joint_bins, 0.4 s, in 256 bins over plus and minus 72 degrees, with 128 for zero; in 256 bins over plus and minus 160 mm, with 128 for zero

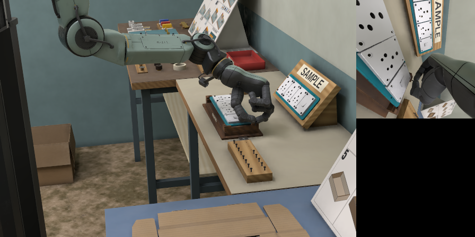R joints -29 3 79 -54 -60 20, 576 80 43, 16 -68 -72, 97 23 0, 0, tips 22 46 129, 25 64 131, 8 52 83, -14 49 74. Torso joints 794. Base. Camera 528 -1388 619, -10 93 -36, 99 9 -4

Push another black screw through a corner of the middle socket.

128 128 130 132 128 126 0 128 128 128 128 128 128 128 128 128 128 128 128 128 128 128 128
